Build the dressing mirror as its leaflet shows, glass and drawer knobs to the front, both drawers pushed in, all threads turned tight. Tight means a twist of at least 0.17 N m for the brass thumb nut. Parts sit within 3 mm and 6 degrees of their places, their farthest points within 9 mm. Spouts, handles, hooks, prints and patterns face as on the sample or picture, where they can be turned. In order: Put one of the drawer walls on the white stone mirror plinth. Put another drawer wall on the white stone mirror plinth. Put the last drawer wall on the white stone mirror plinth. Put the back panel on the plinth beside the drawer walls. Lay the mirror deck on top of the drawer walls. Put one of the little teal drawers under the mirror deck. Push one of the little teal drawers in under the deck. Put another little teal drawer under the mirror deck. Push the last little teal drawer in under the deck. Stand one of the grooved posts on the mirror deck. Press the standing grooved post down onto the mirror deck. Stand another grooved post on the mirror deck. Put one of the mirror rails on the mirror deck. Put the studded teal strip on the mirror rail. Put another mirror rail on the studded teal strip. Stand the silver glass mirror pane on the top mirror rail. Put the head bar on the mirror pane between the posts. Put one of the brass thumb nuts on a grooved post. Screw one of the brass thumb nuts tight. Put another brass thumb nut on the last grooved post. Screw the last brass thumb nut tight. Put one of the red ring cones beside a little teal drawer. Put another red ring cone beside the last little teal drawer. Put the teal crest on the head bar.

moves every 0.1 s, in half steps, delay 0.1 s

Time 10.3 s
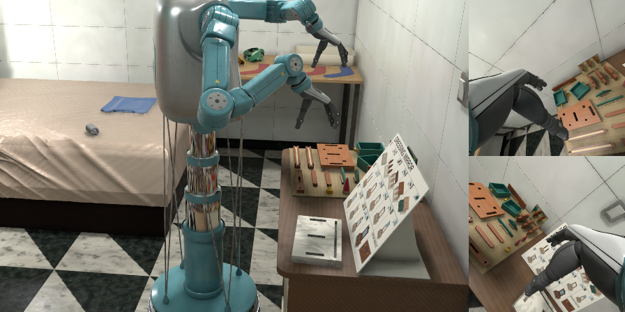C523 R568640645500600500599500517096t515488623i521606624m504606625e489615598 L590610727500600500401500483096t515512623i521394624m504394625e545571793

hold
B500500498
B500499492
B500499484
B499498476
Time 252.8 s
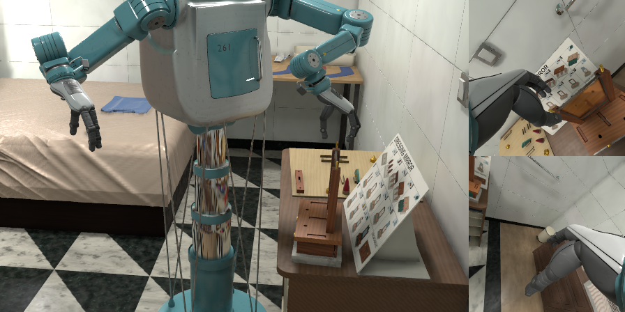C523 R413615541500600501565500424096t515488623i521606624m504606625e382595621 L576633603499600501402499522052t515487625i524420625m506420626e597567662

L532532601e535502585
L529542598
L527550595
L524556593
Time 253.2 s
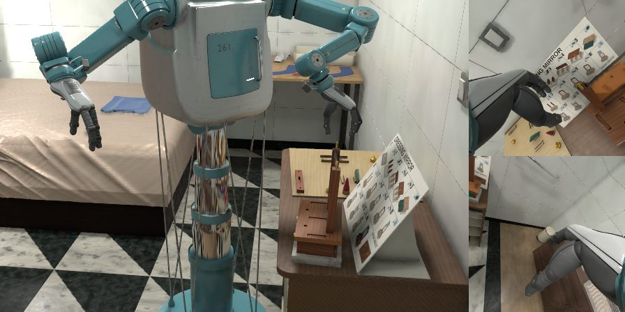C523 R413615541500600501565500424096t515488623i521606624m504606625e382595621 L583639624499600501402499522053t515487625i524419625m506420626e605568681

L518560592
L509562590e500518567
L501564590e497518560
L494566587e493520555
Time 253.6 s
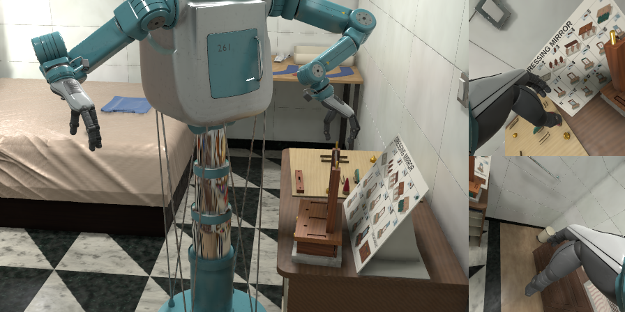C523 R413615541500600501565500424096t515488623i521606624m504606625e382595621 L587651644499600501402499522053t515487625i524419625m506420626e606572698

L484566587500500498500e486534556
L475566585e480542560
L467564583e472548559
L460562580e470546550
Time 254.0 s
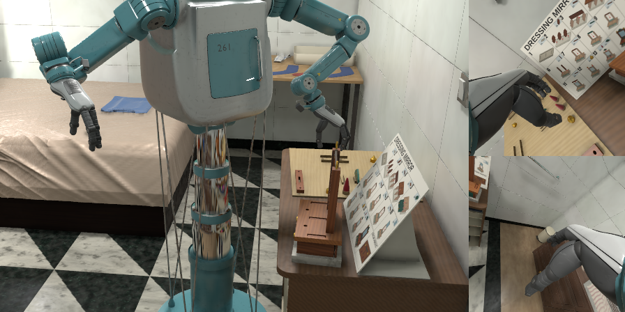C523 R413615541500600501565501424096t515488623i521606624m504606625e382595621 L583665662500600501402500522053t515487625i524419625m506420626e603579710

L453562578500498500500e466548540
L448564573498494500500e464550530
L445568565498490500500e456558526
L445572559500488500500
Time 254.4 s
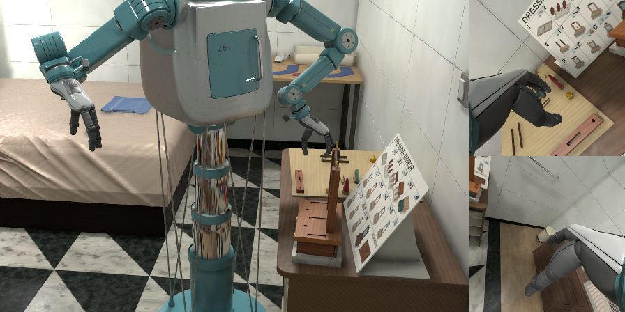C523 R413615541500600501565501424096t515488623i521606624m504606625e382595621 L572681681500600500402500519053t515487625i524419625m506420626e594592720

L456574544500484500500
L471572527500484500500
L486556511500490500500e467534499
L497536503e477520505
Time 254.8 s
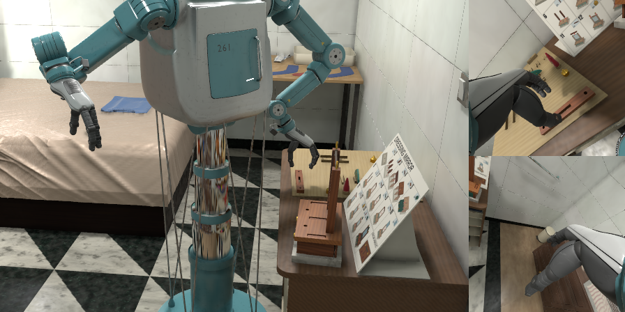C523 R413615541500600501565501424096t515488623i521606624m504606625e382595621 L564696689500600500400500509053t515487625i524419625m506420626e585603720

L500518500
hold
hold
hold
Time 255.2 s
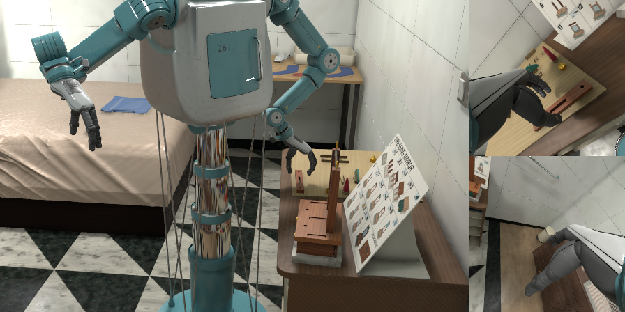C523 R413615541500600501565501424096t515488623i521606624m504606625e382595621 L564699689500600500400500508053t515487625i524419625m506420626e583604720

hold
L502514500t500497500i500503500m500503500
L502530498500498502500t500491500i500508500m500509500
L502534498t500488500i500512500m500512500
L502528498t500488500i500512500m500513500
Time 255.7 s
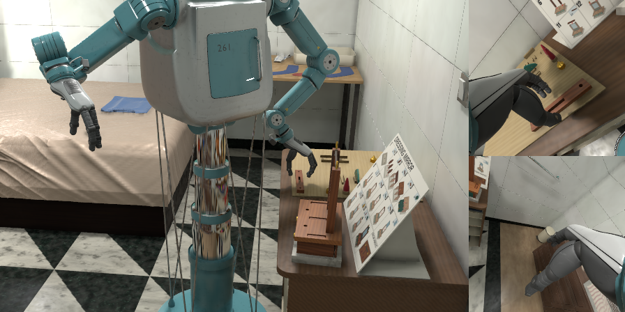C523 R413615541500600501565501424096t515488623i521606624m504606625e382595621 L564703688500600500400500508042t515482625i524425625m506425626e582606719

L500520500t500489500i500512500m500513500
L500512500t500490500i500505500m500506500
L500506500t500501500i500506500m500501500
Lt500496498i500502499m500503498
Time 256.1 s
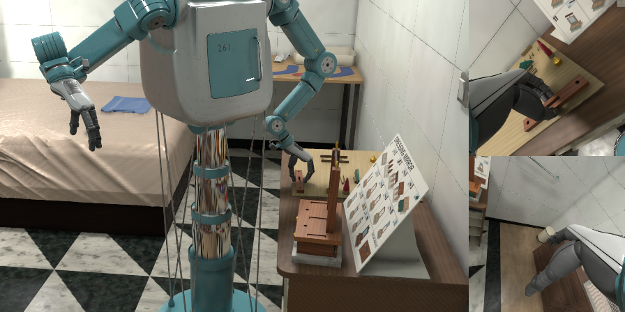C523 R413615541500600501565501424096t515488623i521606624m504606625e382595621 L564707688500600500400500507023t515473625i524435626m506436626e580607718

L498504500t501492497i499503498m500506497
L498504500t501487496i499504498m500506497
L500502500t501488497
hold
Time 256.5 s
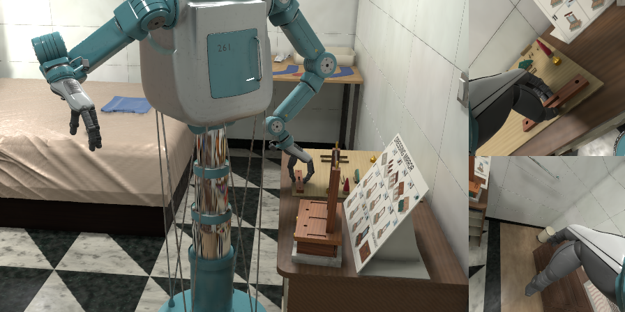C523 R413615541500600501565501424096t515488623i521606624m504606625e382595621 L564707688499600500400500508021t515473624i524436625m507436625e580607718

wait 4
L500500500
hold
hold
L500486500
L502466500
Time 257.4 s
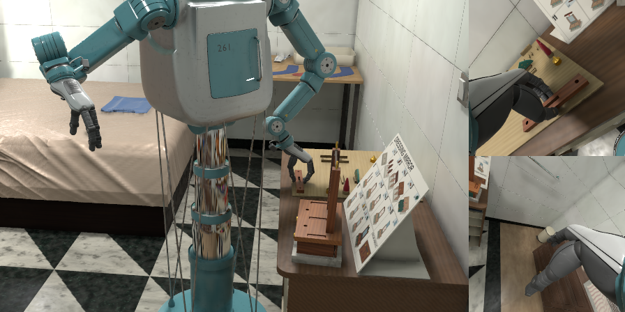C523 R413615541500600501565501424096t515488623i521606624m504606625e382595621 L564707688499600500400499508022t515473624i524436625m507436625e580607718

L507442492500504500500e529470510
L511424485500508500500e537460512
L524414470500510500500e543452511
L537412455500510500500e542448507
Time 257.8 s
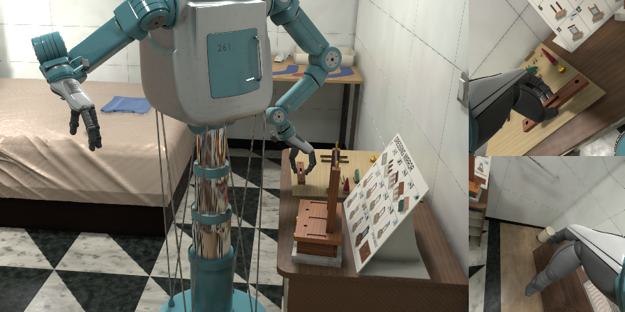C523 R413615541500600501565501424096t515488623i521606624m504606625e382595621 L565696687499600500401499510022t515473624i524436625m507436625e585602720

L547416441500510500500
L551426432500510500500
L553434425500510500500
L553440421500510500500e528466478
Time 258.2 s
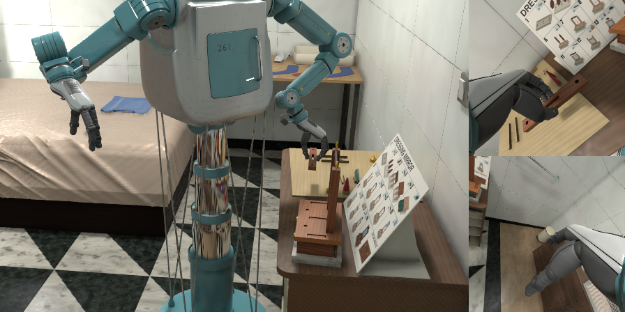C523 R413615541500600501565501424096t515488623i521606624m504606625e382595621 L576677673499600500402499518022t515473624i524436625m507436625e595589721

L552444417500508498500e526470470
L551446415500508498500e523474466
L546448412500508500500e521476463
L544450411500506500500e517480457
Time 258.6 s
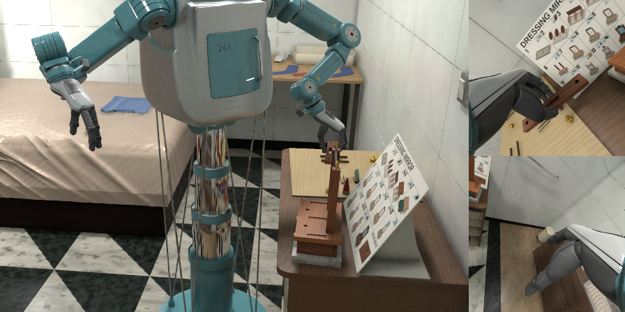C523 R413615541500600501565501424096t515488623i521606624m504606625e382595621 L586666658500600500403500524022t515473624i524436625m507436625e600584716

L539448408500504500500e514484450
L533448405500504500500e512486442
L524446405e509488437
L516446404498502498500e505490429
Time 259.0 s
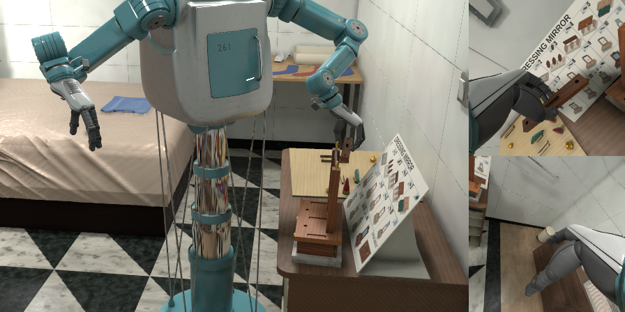C523 R413615541500600501565501424096t515488623i521606624m504606625e382595621 L594655639500600501404499528022t515473624i524436625m507436625e603581705

L502444403
L488442404500500500500
L472440410500496500500
L459442415
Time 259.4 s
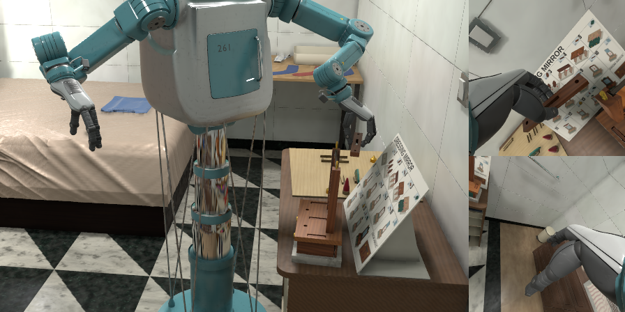C523 R414615541500600501565501424096t515488623i521606624m504606625e382595621 L595644618500600500404500528022t515473624i524436625m507436625e603579689

L444446420500494500500e471490406
L434450424500494500500e465488403
L431456425500492498500e455492405
L433468427500492500500e448496411
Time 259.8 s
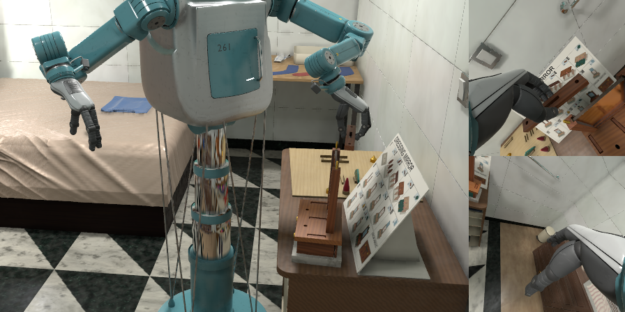C523 R413615541500600501565501424096t515488623i521606624m504606625e382595621 L583631599500600500403500524022t515473624i524436625m507436625e595577664

L451486435500494500500e450498429
L470506447500496500500e459502452
L487520470498498500500
L498526490
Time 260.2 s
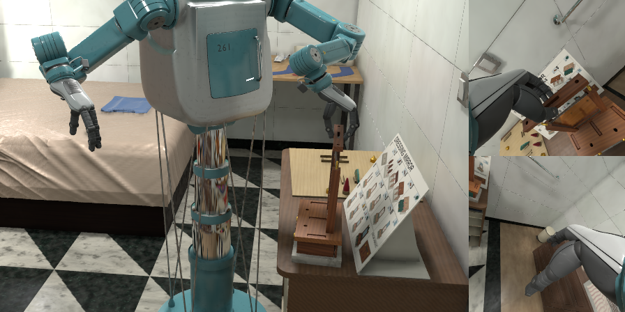C523 R413615541500600501565501424096t515488623i521606624m504606625e382595621 L574628587500600501402500520022t515473624i524436625m507436625e587576654

L502518500
hold
hold
hold
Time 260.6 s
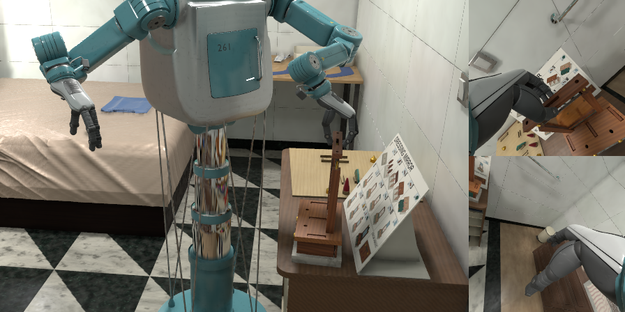C523 R413615541500600501565501424096t515488623i521606624m504606625e382595621 L573632585500600500402500519022t515473624i524436625m507436625e586578653

hold
L503504505494498501500
L504508509490498502500
L504512509491498504500
L501514504493498504500
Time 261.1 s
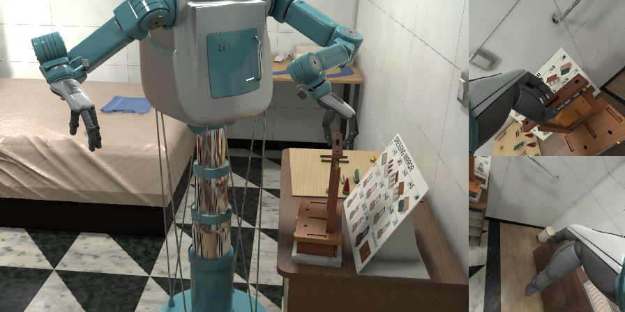C523 R413615541500600501565501424096t515488623i521606624m504606625e382595621 L574633586499600497402500519022t515473624i524436625m507436625e587579655

L500514498
L499510494
L498508492504500499500t502489498i499505499m499505499
L498510492506500499500
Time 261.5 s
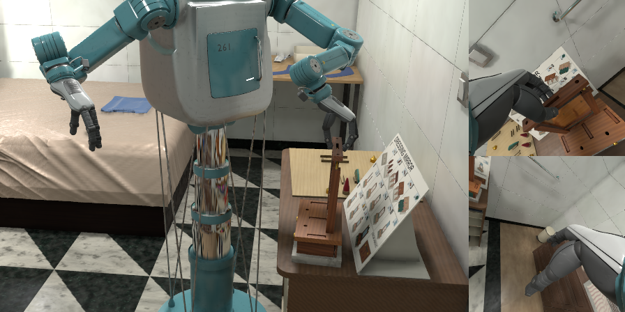C523 R413615541500600501565501424096t515488623i521606624m504606625e382595621 L574636586498600494402499518022t515473624i524436625m507436625e587581656

L499510494508500498500
L499512496510500498500
hold
hold
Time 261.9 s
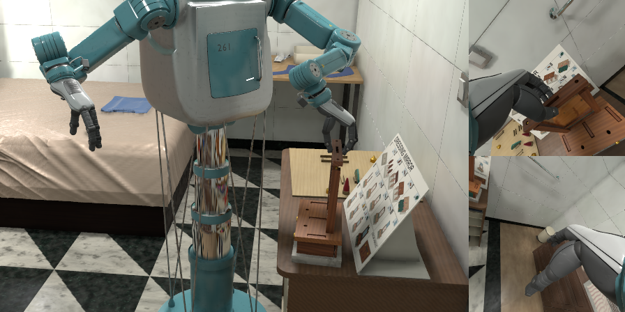C523 R413615541500600501565501424096t515488623i521606624m504606625e382595621 L574638585499600499402499518022t516472625i524436625m506436626e585581654

hold
hold
hold
L498506502500502500500
L497514503502504498500
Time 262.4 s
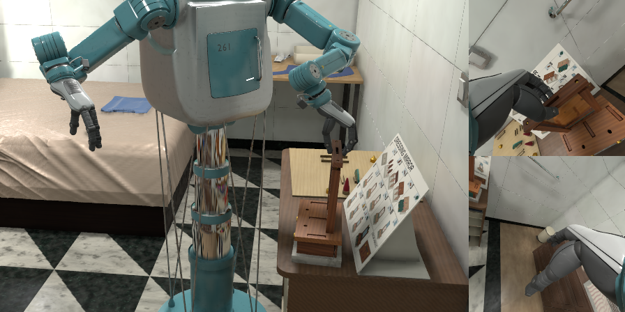C523 R413615541500600501565501424096t515488623i521606624m504606625e382595621 L574638585499600500402499518022t516472625i524436625m506436626e584581654

L497516503
L498514502500502500500
hold
hold
